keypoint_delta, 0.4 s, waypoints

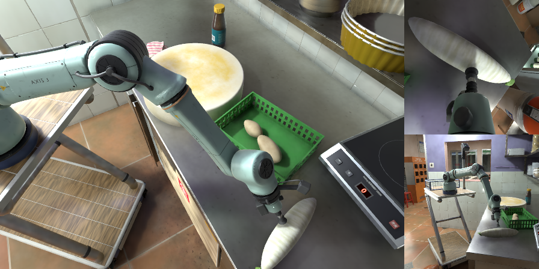R 194 692 208, 45 79 -42, -5 -45 -89, 0. Camera 1553, -3 81 59, 100 4 0

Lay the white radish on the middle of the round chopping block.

R510518490501499501500499501
